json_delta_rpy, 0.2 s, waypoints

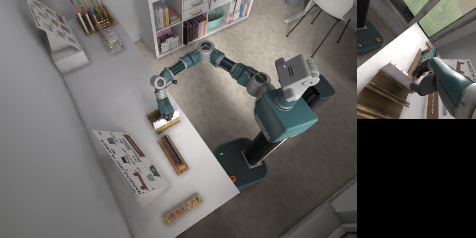R 529 -276 894, 20 4 -98, -25 97 -1, 20, tips 15 29 124, 24 64 125, 6 65 126, -10 40 66, -22 39 59. Base. Camera 633 310 1990, -13 -44 -89, -95 32 -1

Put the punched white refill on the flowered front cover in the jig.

{"arm": {"position": {"x": -0.8, "y": 0.2, "z": -8.7}, "thumb": {"thumb_x": 0.2, "thumb_y": 0.0, "thumb_z": 0.0}, "index": {"index_x": 0.0, "index_y": 0.1, "index_z": 0.0}, "middle": {"middle_x": 0.0, "middle_y": 0.1, "middle_z": 0.0}, "ring": {"ring_x": -0.1, "ring_y": -0.2, "ring_z": -0.1}, "little": {"little_x": 0.2, "little_y": -0.1, "little_z": 0.0}}, "base": {"forward": 0.0, "left": -0.1, "turn_left": 0.0}}
